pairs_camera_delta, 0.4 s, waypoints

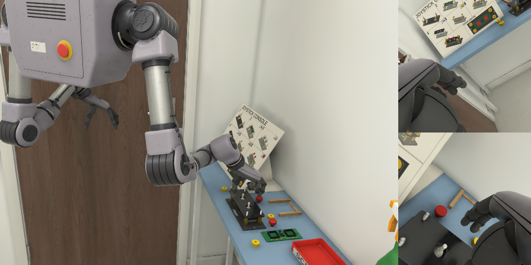R 170 218 1215, -5 94 35, 95 -6 29, 81, tips 15 -1 125, 25 95 126, 5 95 126, -11 40 66, -27 38 59. L -400 -25 1379, -6 94 34, -94 7 -34, 96, tips 15 12 123, 26 -105 124, 5 -106 125, -16 -106 122, -40 -102 103. Base. Camera 1484, 6 -94 -34

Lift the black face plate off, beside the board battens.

R: position x=+0 y=+29 z=+0 rotation rx=-0.9 ry=+3.8 rz=+1.1 grip=-1 thumb thumb_x=+0 thumb_y=+0 thumb_z=+0 index index_x=+0 index_y=+0 index_z=+0 middle middle_x=+0 middle_y=+0 middle_z=+0 ring ring_x=+0 ring_y=+0 ring_z=+0 little little_x=+0 little_y=+0 little_z=+0 | L: position x=+0 y=+0 z=+0 | base forward=+0 left=+0 turn_left=+0.0
